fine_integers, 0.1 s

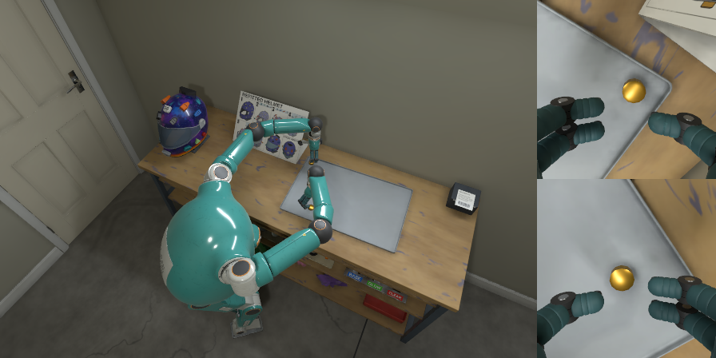R 486 130 857, -3 1 -100, -98 -20 3, 36, tips 0 -28 130, 12 25 130, -12 26 131. L 601 405 867, 0 -1 -100, 27 96 -1, 36, tips 0 27 129, 12 -26 131, -12 -26 131. Base. Camera 84 -689 2211, 14 60 -79, 96 -29 -5
48561,12988,85687,24188,-19790,-439,3619,0,-2750,12950,1152,2547,13025,-1152,2610,13084,60064,40462,86672,-4272,-31107,118,3584,0,2692,12946,1152,-2603,13054,-1152,-2600,13088,0,0,0

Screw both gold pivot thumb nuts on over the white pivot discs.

48357,13447,85159,24310,-19805,-50,3629,0,-2665,12874,1152,2497,13024,-1152,2602,13085,60177,40596,85821,-4347,-31089,23,3559,0,2696,12948,1152,-2541,13071,-1151,-2539,13094,5,0,1
